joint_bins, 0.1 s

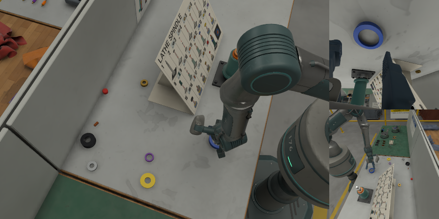R joints 0 59 128 -115 30 -142, 417 -115 70, 10 -46 -88, 97 -15 18, 90. Torso joints 344. Base. Camera 591 341 1116, 0 -46 -89, -100 -2 1

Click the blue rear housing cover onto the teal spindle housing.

130 131 126 123 123 120 255 128 128 128 128
